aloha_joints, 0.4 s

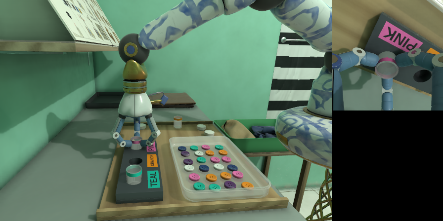R joints -19 59 -21 66 21 59 -99, 648 77 840, 0 0 -100, -10 100 0, 27, tips 0 -23 132, 18 10 132, -19 10 132. Torso joints 524. Base. Camera 569 592 1092, 0 -96 -28, -100 0 2
[-0.324, 1.024, -0.364, 1.152, 0.360, 1.026, -1.735, 0.19, 0.000, -0.023, 0.132, 0.018, 0.010, 0.132, -0.019, 0.010, 0.132, 0.524, 0.000, 0.000, 0.000]

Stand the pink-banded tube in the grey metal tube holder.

[-0.324, 1.025, -0.364, 1.153, 0.360, 1.025, -1.735, 0.24, 0.000, -0.027, 0.132, 0.021, 0.012, 0.132, -0.022, 0.012, 0.132, 0.524, 0.000, 0.000, 0.000]
